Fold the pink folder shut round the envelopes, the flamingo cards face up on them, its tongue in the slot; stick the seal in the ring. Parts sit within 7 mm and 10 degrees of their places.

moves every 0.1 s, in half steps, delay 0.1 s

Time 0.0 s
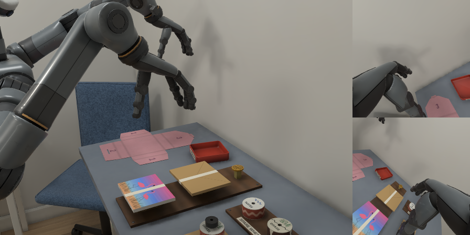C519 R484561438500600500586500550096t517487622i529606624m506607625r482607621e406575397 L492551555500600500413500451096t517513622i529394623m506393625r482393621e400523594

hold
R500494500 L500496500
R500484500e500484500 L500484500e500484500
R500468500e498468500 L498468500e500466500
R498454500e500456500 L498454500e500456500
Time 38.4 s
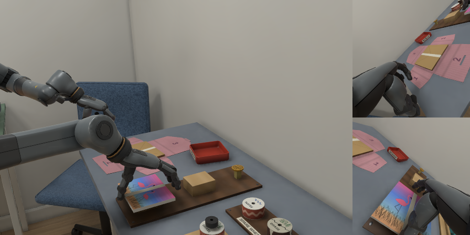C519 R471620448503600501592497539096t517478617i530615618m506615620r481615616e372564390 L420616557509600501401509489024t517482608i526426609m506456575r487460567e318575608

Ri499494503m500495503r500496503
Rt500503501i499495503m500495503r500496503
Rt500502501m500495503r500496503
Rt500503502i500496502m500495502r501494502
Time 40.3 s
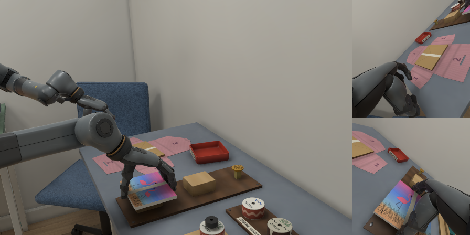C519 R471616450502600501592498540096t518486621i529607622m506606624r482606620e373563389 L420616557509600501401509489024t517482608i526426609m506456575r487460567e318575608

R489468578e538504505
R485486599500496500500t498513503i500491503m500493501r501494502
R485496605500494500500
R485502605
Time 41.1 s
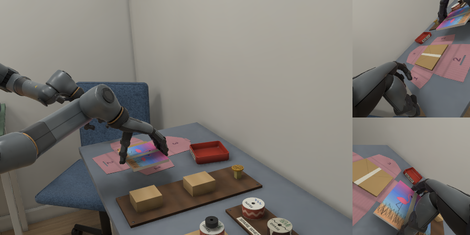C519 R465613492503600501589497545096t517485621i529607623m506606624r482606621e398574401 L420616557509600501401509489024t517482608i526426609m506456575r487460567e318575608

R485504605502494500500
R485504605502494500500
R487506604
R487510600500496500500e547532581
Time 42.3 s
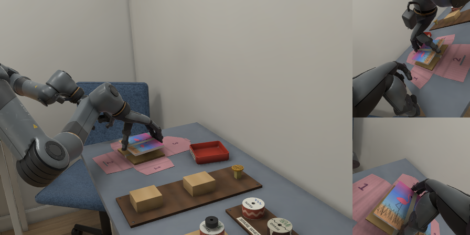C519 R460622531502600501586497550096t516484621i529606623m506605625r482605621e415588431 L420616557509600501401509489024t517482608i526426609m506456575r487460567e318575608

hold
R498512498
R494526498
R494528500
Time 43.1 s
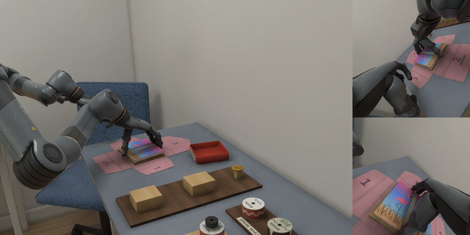C519 R459627531502600501586497550096t517485621i529607623m506605625r482605621e413589431 L420616557509600501401509489024t517482608i526426609m506456575r487460567e318575608

hold
Rt499509502i500493502m500495501r500496501
R500500500t499503501i500498501m500498501r500499500
Rt500499500i500500499m500501500r500501500
Rt500499500i500501500r500501500
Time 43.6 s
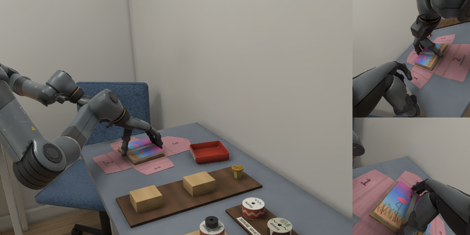C519 R459627531502600501586498550096t518483620i529608622m506607625r482606620e413589431 L420616557509600501401509489024t517482608i526426609m506456575r487460567e318575608

Rt500499500i500502499m500502499r500502500
Rt500499500i500503499m500502499r500502500
Rt500496498i501507495m500505497r500505498
Rt500492495i501509493m500510494r499509495
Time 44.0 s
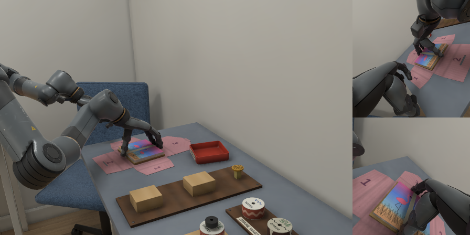C519 R459627531502600501586497550096t518482620i529609622m506610623r482609620e413589431 L420616557509600501401509489024t517482608i526426609m506456575r487460567e318575608

Ri502514490
Rt500497497i501509493m500504497
R500496500t499500500i500502499
R500480500i500497502
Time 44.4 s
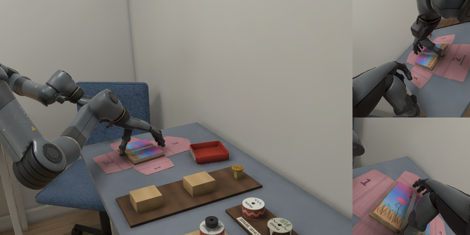C519 R459627531502600501586497550096t518478617i531621614m506617618r481617615e413589431 L420616557509600501401509489024t517482608i526426609m506456575r487460567e318575608

R500462500i499495503
R500452500
R500454500
R500470500i500499501
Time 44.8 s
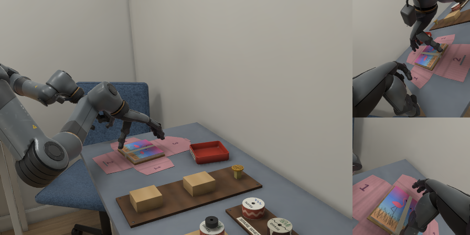C519 R459618531502600501586497550096t517476617i530617617m506617618r481617615e415588431 L420616557509600501401509489024t517482608i526426609m506456575r487460567e318575608

hold
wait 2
Rt500501500m500499501
Rt500503501i499497502m500482502r501492502
Rt500506503i499493504m500448492r504459501
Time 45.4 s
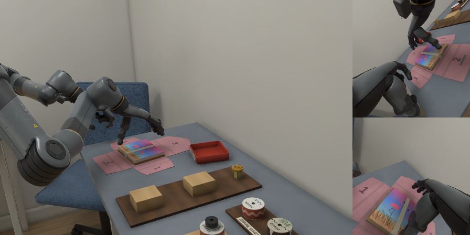C519 R459617531502600501586497550096t517477617i530616618m506616619r481617615e416588432 L420616557509600501401509489024t517482608i526426609m506456575r487460567e318575608

Rt500508504i499491505m500435468r506434481
Rt500509504i499492504m500453459r505438457
Rt500505503m500479469r502466457
hold
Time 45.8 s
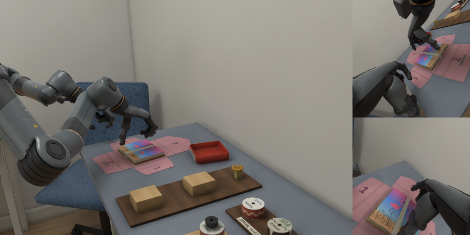C519 R459617531502600501586497550074t517486621i529606623m506547585r487544587e416588432 L420616557509600501401509489024t517482608i526426609m506456575r487460567e318575608

Rm500498494
Rm500499496r500499494
R504500500t500509502i499492502r500500495
R520502509t500515502i499487502
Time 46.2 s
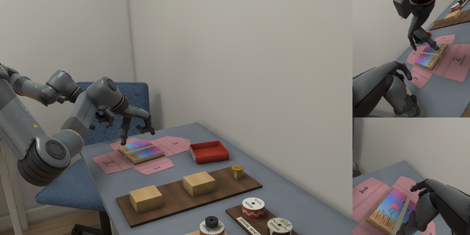C519 R459617531502600501586497550070t517488622i529605624m506544575r487540569e416588432 L420616557509600501401509489024t517482608i526426609m506456575r487460567e318575608

R539504521498500502500t500517497i499485498
R555506528t500513493i499489495e533490535
R563508532498498502500t500511487i499490489 L504500496
R567508534498498502500t500511487i499488486 L515504477500498498500
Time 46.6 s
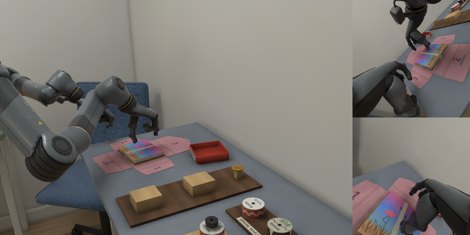C519 R466618535501600500586499550043t517506620i527588623m506544575r487540567e420587437 L420616557509600501401509489024t517482608i526426609m506456575r487460567e318575608

R565506534498500504500t500509491i499490489 L531508455
R567506534t500505499i499495499m500500499r500500499 L542512437502496496500
R567508534498500502500t500499499i500501499m500501500 L550512428502496494500
R567508534498500502500t500501499i500499499m500500501 L552514424500496494500e566524448
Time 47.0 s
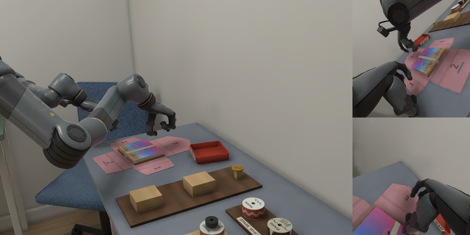C519 R482620543498600499586502551026t517518609i527575611m506544574r487540567e428583450 L427618547511599502402511486024t517482608i526426609m506456575r487460567e330582600

R567508534498500502500m500500501 L550514426500496494500e564518448
R563514534498500502500 L544522433502496494500e554518446
R557524530498500502500 L536530445502496494500e540518451
R541534521498500502500 L523534465500496494500
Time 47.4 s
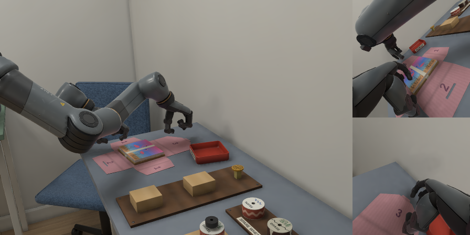C519 R495622549495600497586505551024t517518607i526574609m506544575r487540566e431580460 L437621534514599503402514484024t517482608i526426609m506456575r487460567e340584591

R522540511498500502500 L509536484
R506536504 L502530496
R498528500500500500500 L498522500500498498500
R498522496
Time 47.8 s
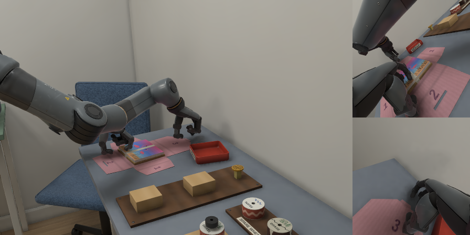C519 R500630552493600496586508551024t517519607i526574609m506544575r487540566e432579467 L440628529516599503403516482024t517482608i526426609m506456575r487460567e342587586

R500516498 L498508500500500500500
R500510500
hold
R500504500
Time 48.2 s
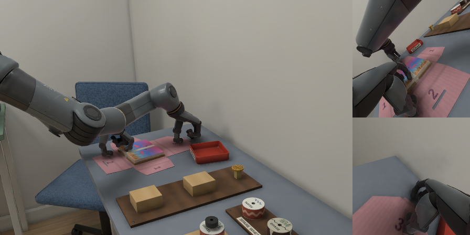C519 R500633552494600496586508551024t517519607i526574608m506544575r487540566e431579467 L440629529518598503403518482024t517482608i526426608m506456575r487460567e342588585

hold
R498504498
R488504494 L498512502
R480502493498500504500 L496514502i500500502
R486496494492500512500i500500501 L496514502
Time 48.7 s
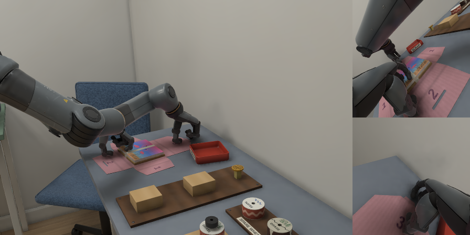C519 R498633551493600496586508551024t517518607i526574608m506544575r487540566e431580465 L440629529519598503404519482024t517482608i527426608m506456575r487460567e341588585

R498492498487502520500 L496514502
R506486502483502527500
R508480502481500531500
R508470502481500533500
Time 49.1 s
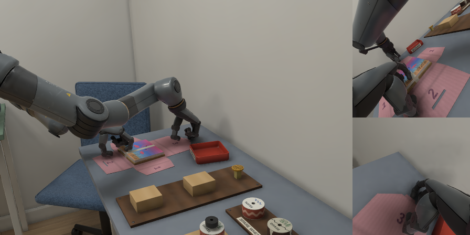C519 R497631551478597487583526549024t517519607i527575609m506544575r487540566e433576471 L440629529519598503404519482024t517482608i527425608m506456575r487460567e341588585

R506464500481500533500
R504456500479500531500 Li500501503
R498448496479500531500
R486434490483502527500
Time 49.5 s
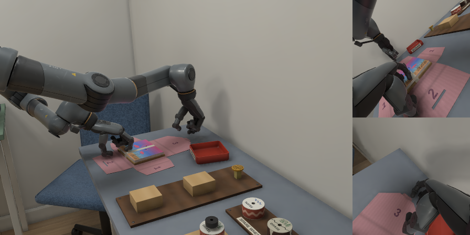C519 R496622551456586473574552544024t517519607i526574609m506544575r487540566e436563487 L440629529519598503404519481024t517482608i527426608m506456575r487460567e341588585

R473426483487502520500
R463434477492500512500
R457444471e520532425
R453458469
